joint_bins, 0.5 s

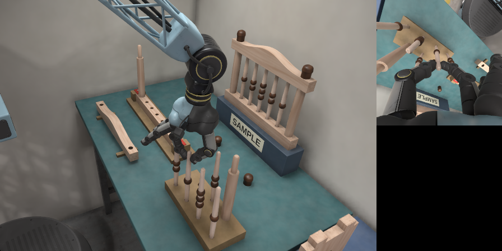R joints 70 38 35 103 -24 52 -140, 527 -438 216, -4 7 -100, -45 89 8, 4, tips 0 -17 174, 30 119 162, 0 10 177, -30 119 162. Torso joints 536. Base. Camera 145 -923 758, 49 64 -59, 81 -59 4

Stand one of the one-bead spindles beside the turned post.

123 119 136 118 135 147 125 0 128 127 129 128 118 134 128 128 128 128 118 134 128 128 128 128
